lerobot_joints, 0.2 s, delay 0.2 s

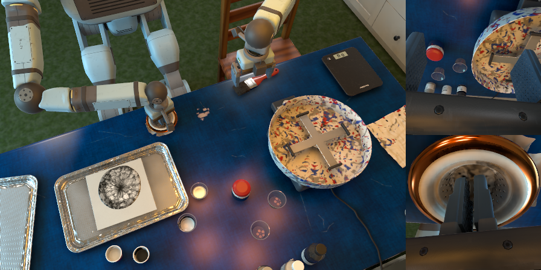R joints 67 12 -88 92 -113 88 61, 518 39 32, 0 0 -100, 33 -94 0, 7. L joints 98 49 -87 94 96 -98 45, 629 324 317, 0 0 -100, 0 100 0, 94. Torso joints 228. Camera 1213 -14 1160, -45 14 -88, 31 95 -1
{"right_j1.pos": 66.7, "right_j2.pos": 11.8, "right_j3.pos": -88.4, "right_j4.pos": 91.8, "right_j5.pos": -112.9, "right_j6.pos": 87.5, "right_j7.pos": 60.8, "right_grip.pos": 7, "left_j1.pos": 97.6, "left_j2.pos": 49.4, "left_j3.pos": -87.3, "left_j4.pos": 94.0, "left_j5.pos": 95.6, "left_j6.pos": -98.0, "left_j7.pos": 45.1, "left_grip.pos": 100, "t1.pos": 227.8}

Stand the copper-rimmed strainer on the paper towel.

{"right_j1.pos": 66.7, "right_j2.pos": 11.7, "right_j3.pos": -88.3, "right_j4.pos": 91.7, "right_j5.pos": -112.9, "right_j6.pos": 87.6, "right_j7.pos": 60.8, "right_grip.pos": 22, "left_j1.pos": 96.7, "left_j2.pos": 49.1, "left_j3.pos": -86.9, "left_j4.pos": 94.5, "left_j5.pos": 95.3, "left_j6.pos": -96.3, "left_j7.pos": 46.2, "left_grip.pos": 100, "t1.pos": 227.8}
